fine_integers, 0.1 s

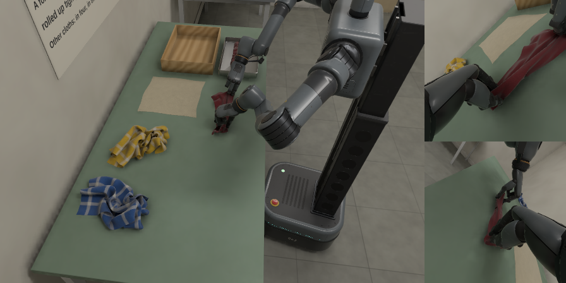R 471 -24 32, 25 12 -96, -8 99 10, 0, tips 16 43 123, 24 54 126, 6 52 125, -14 43 56. L 438 184 18, 1 -1 -100, -100 -8 -1, 3, tips 17 -34 125, 24 -55 125, 6 -53 126, -14 -43 56. Base. Camera 164 1127 963, 23 -64 -73, -94 -34 1
47099,-2361,3232,-907,28781,1602,0,1646,4319,12310,2403,5357,12579,560,5210,12544,-1355,4273,5649,43840,18425,1780,-23088,21293,-216,299,1688,-3450,12509,2419,-5518,12540,560,-5280,12595,-1359,-4317,5617,0,0,0

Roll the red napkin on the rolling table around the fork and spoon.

47118,-2965,3082,-800,28784,1474,0,2218,7497,10540,2207,3255,11645,560,3313,11403,-1353,4276,5641,43815,18886,1578,-23113,21202,-105,0,2190,-7518,10513,2222,-3591,11691,560,-3332,11451,-1340,-4327,5619,-6,0,-2
